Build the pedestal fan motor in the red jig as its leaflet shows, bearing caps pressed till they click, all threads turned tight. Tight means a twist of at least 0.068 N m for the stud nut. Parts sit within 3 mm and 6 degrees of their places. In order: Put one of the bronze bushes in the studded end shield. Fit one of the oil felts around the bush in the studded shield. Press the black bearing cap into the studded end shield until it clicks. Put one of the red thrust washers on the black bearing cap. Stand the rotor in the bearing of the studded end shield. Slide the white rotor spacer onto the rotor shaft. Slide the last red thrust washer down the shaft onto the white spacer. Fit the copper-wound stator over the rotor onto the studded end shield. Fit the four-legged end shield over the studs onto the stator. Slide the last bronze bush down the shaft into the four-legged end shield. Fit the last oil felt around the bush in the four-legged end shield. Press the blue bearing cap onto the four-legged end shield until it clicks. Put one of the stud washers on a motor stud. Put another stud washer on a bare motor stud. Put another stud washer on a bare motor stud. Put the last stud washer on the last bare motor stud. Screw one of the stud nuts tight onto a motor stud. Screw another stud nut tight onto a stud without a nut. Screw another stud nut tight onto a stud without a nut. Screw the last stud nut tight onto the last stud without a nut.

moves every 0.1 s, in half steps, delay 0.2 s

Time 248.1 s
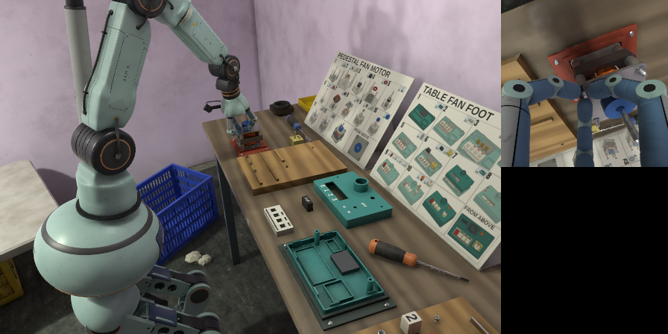C530 R478637553510598520538478590012t500486632i512507633m488507633e432516491

R500500500494444490500
R500500500498476494500
hold
Rt500501500i499499500m501499500
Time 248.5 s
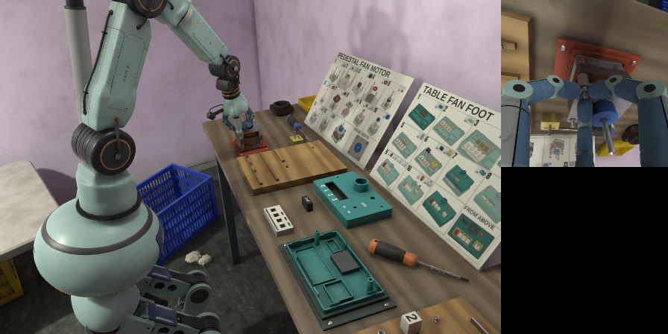C530 R478637553510598519494481598012t500486632i512507633m488507633e432516491

Rt500505500i495497500m505497500
hold
Rt500505500i495497500m505498500
Rt500500499i498499499m502500499
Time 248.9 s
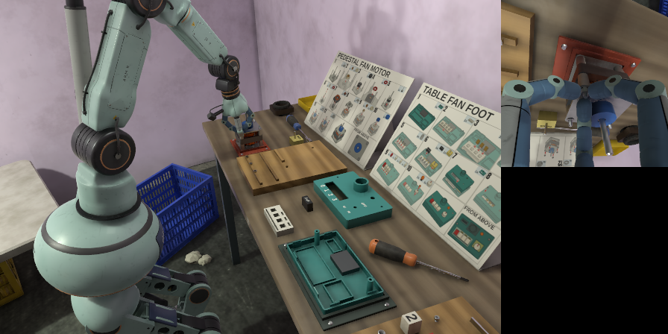C530 R478637553511597520492481598009t500488633i511506633m489506633e432516491

Rt500503497i494497495m505497495
hold
Rm505497496
Rt500504498
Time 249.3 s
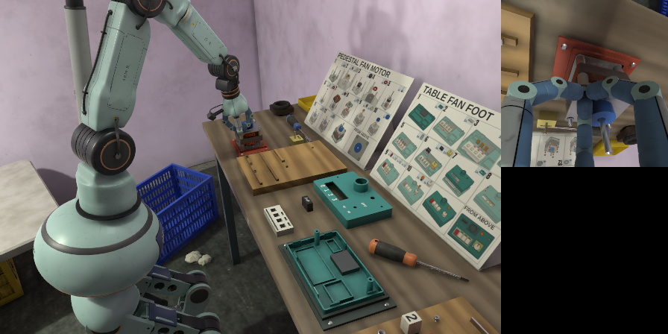C530 R477637553511597520492481598005t500490633i509505633m491505633e431516491

Rt500504497i494496495m506496495
Rt500505497i493496494m507496495
Ri492495494
Rt500506496i491495493m508495494
Ri491494493m509494493
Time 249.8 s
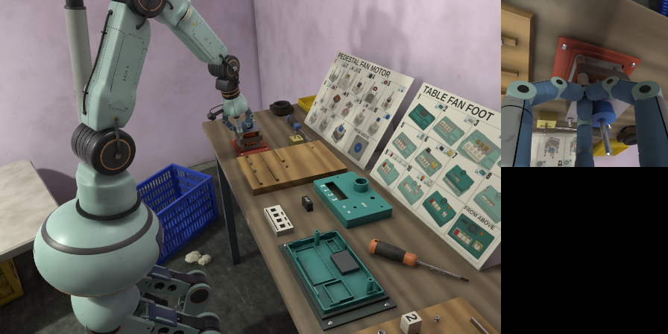C530 R477637553511597520492481598005t500490632i509505633m491505633e432516491

hold
Rt500507495i490493492m510494492
Rt500508495i489493491m511494491
Rt500508494
Rt500509494i488492490m512493490
